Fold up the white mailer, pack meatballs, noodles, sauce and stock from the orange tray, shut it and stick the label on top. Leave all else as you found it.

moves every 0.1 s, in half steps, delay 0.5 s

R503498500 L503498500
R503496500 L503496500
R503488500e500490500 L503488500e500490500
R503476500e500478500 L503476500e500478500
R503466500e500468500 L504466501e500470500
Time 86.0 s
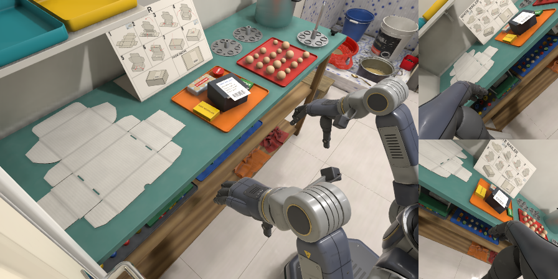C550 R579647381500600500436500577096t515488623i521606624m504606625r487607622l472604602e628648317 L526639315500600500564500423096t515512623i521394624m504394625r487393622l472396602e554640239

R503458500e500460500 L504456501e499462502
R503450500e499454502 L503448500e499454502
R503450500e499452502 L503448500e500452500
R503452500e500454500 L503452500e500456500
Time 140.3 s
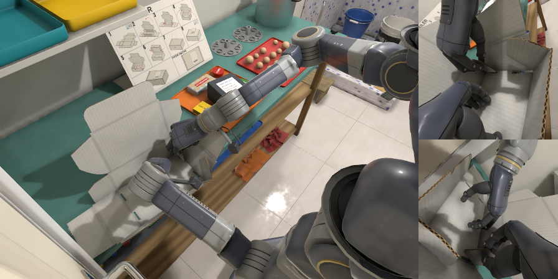C550 R481665380474592528412490453000t514541623i523552625m506555625r490543556l478541551e575600428 L471676353490599501500501400057t515489624i521417625m504417625r488416622l473415609e532652289

R500492497t499501500i500500499m500500499
R508478494t500501499i500501500m500501500 Li500498499
R515462489t500495500i500507501m500506500r500500501l500500501
R519456487t500483500i500515501m500516500r500499502l500500503
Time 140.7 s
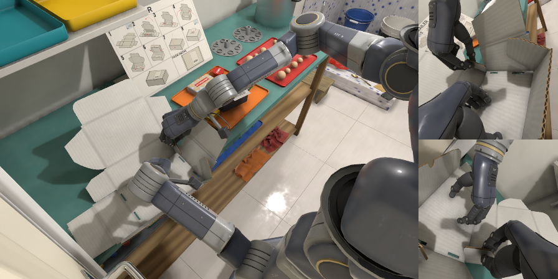C550 R477663385478594524412492453000t515540623i523553625m507555626r490543556l478541551e572595428 L471676353490599502499502400057t515490624i521417626m504417625r488416622l473415609e533652289

R521454487t500492501i501506501m499505500r500498506l500499503e508468509
R530454489t501490501i501509500m499507500l501498505e515466513
R541454495t501487501i500514500m500511500l500499503
R548454498t500487500i500515500m500513500r500500502l500500503 Li499499501
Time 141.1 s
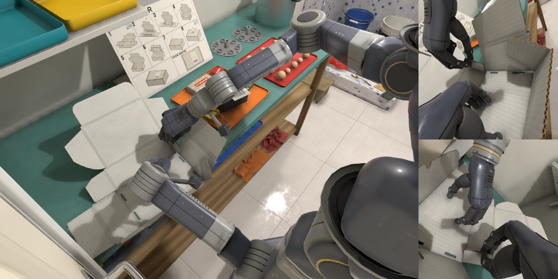C550 R478659385477594524412491453003t514538623i523554624m507558625r490543556l478541551e574593429 L471676354490599501500501400058t515490625i521417625m504417625r488416622l473415609e532652289

R550456499t500491500i500510500r500500502l500500502 Lt501497500
R530474499r500500502
R507494498m500501500r500500502 Li500499500
R498502499r500500502l501500501
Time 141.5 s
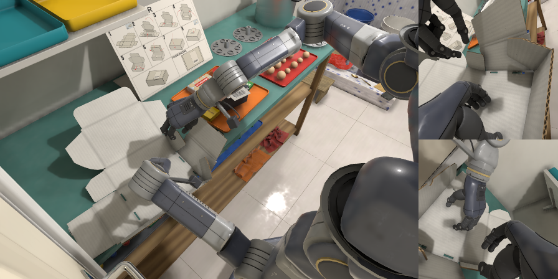C550 R484648382477594525412491453028t515525624i524567625m506569625r490541562l478540556e578586433 L471676353489599500500500400058t515489625i521416625m504417625r488416622l473415609e532652289

hold
hold
Rl500499501 Li500500501
R519500502498502499500t500498500i500503500m500503500 Lt501496500
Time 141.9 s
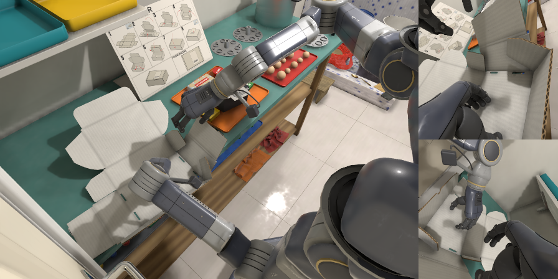C550 R493641382477594524412491453052t515513624i524580626m506580625r490540564l478540558e584583435 L471676353489599501500501400058t515490624i520417626m504417625r488416622l473415609e532652289

R555502509491506498500
R579502514488510498500t500498500e584506520
R587502517488512498500e594506515 Lt501496501
R587502514488510498500e599506509 L503520497t501506501i500491499m500491500r500492500l500492498
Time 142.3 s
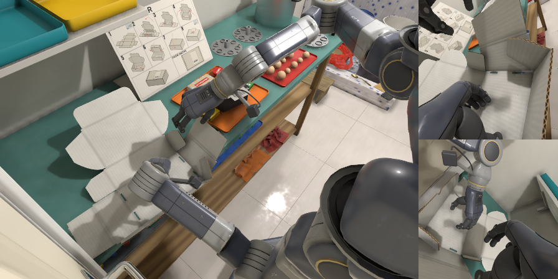C550 R493641382478594524412491453052t515513624i524580626m506580625r490540566l479539559e584583435 L471676353490599501500501400058t515490624i521417625m504417625r488416622l473415609e532652289

R585502513488510498500e602502501 L504506498t501515501i500481499m500484500r500485500l499486496
R580504522488510495500 L507500504501492498500t501518500i500480498
R570504537490510497500 L514496509503478497500t502517498i500493499
R562506554491508498500 L523494516504470495500t501509498i500502500
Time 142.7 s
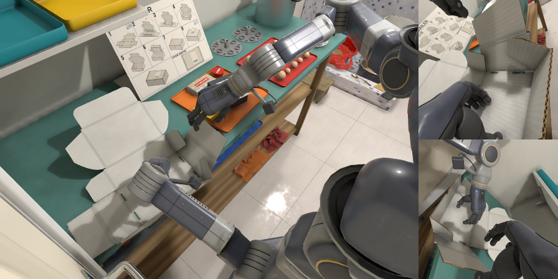C550 R508641385480596519409489460057t515511624i524583626m506583625r490540566l479539560e600584438 L471676353490599502500502400058t515490624i521417626m504417625r488416622l473415609e533652289

R550510572491506498500e579440477 L525494520504466498500t500502499
R541514586491506498500e559434476 L523498522503466497500t499497500
R536512589493508499500 L521500525503466497500t499495501
R536512589493508499500 L522502523503466497500
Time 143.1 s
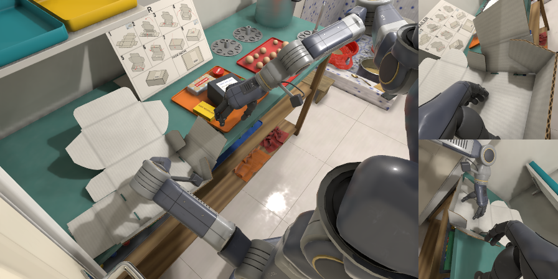C550 R526642392483598512406487468057t515511624i524583626m506583625r490540566l479539560e624583437 L472676355492600500507501400092t516507625i521398625m504402625r488402622l472401605e534652288

R538512589493506499500 L523500522501466496500
R541510586493506499500 L523500522501466496500
R539512584493506499500e535554477 L523500522503466497500
R538512586494506498500e522544482 L522500521503466497500
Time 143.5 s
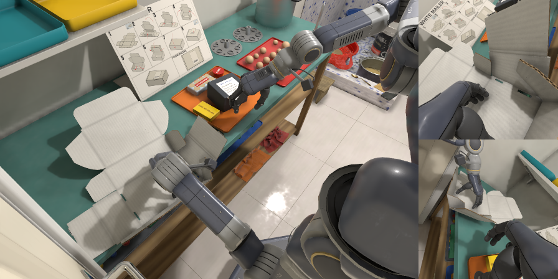C550 R535645410484598506404486474057t515511624i524583625m506583625r490540566l479539560e640572432 L477676360494600501533503406090t515507624i521401625m504401625r488401622l472401605e539654286

R538512586494506498500e509538489 L521500522503466497500
R528508564494504498500e501528496 L519502524501474496500
R513502529e497512500 L517502527500486497500
R503500503e499498502 L514500527
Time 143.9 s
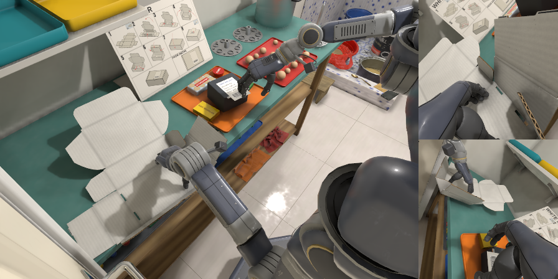C550 R544647430484599501403485481057t515511624i524583625m506583625r490540566l479539560e651582426 L482676366497600500557502418089t515505625i521401625m504401625r488401622l472401605e541654286

L511500522500498500500
L508500525500496500500
L510500535501492498500
L512500546503488500500
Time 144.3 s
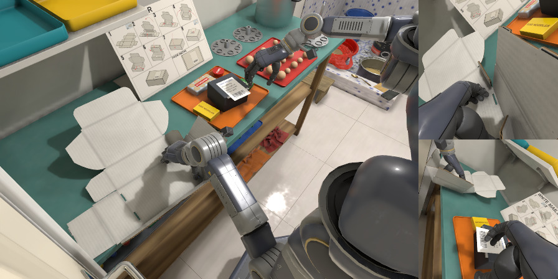C550 R550649444486599497402485484057t515511624i524583625m506583625r490540566l479539560e652589424 L487676372499600500572501430089t515505625i521401625m504401625r488401622l472401605e540653288

L512500554502484501500
L513498560500482500500
L514498561500482500500
L513500563500482500500
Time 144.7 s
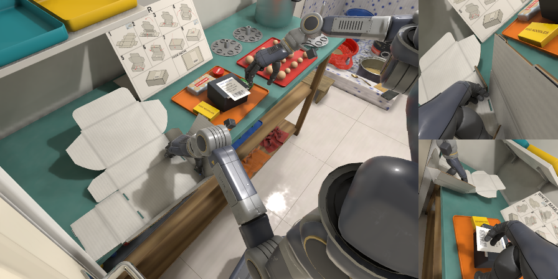C550 R550649443486599498402486484057t515511624i524583625m506583625r490540566l479539560e653588424 L489676379499600500574501433089t515505625i521401625m504401625r488401622l472401605e538652293

L513500563500482500500
L514498558502484501500
L512498554502484501500i501501501
L509500546500486500500
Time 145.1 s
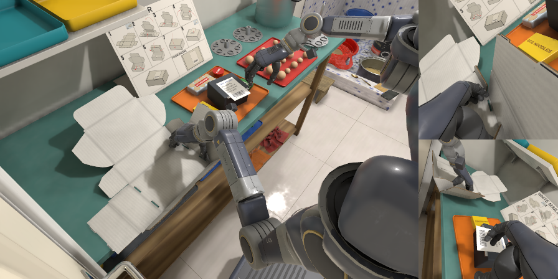C550 R550649444486599498402486484057t515511624i524583625m506583625r490540566l479539560e652588424 L491676392499600500582501443089t515505625i521401625m504401625r488401622l472401605e535648304

L507498532500490500500
L502490507
L498476477t500497501m500501500
L487460456504502498500t500493501i499502500m500502500
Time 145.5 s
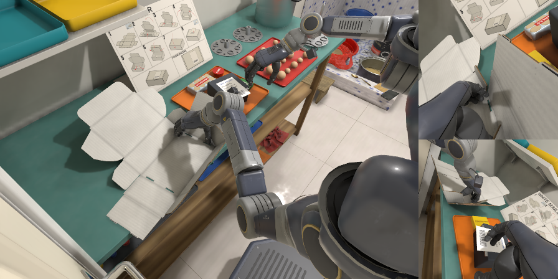C550 R550649444486599498402486484057t515511624i524583625m506583625r490540566l479539560e653588424 L494676406498600500589502455089t515505625i521401625m504401625r488401622l472401605e534642317

L476446444508508496500t500489501i499505500m500503500
L468440438511512496500t500501500i500499500m500501500
L464436437511514496500t500507498i500497499m500498500
L458442434510512498500
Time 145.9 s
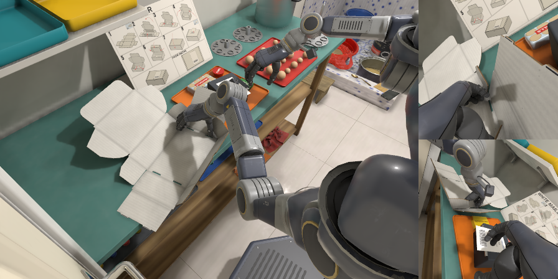C550 R550650444486599498402486484057t515511624i524583625m506583625r490540566l479539560e653588424 L494674409498600500591502459088t515505625i521402626m504401625r488401622l472401605e533639321

L452458429513506497500t500503499
L449478424511502496500
L445490419511500496500
L442494416511498496500
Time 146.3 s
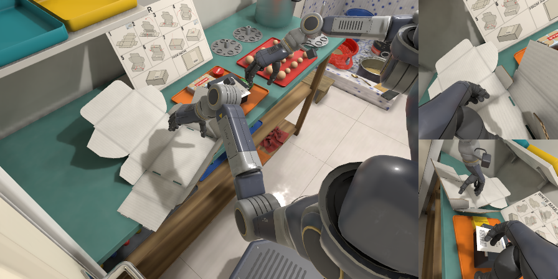C550 R550649443486599498402486484057t515511624i524583625m506583625r490540566l479539560e653588424 L488661396501600508588503452084t515502625i521403626m504403625r488401622l472401605e532645311

L441496418511498496500
L442498419512498495500
L441498418512498495500
L454496436510498498500
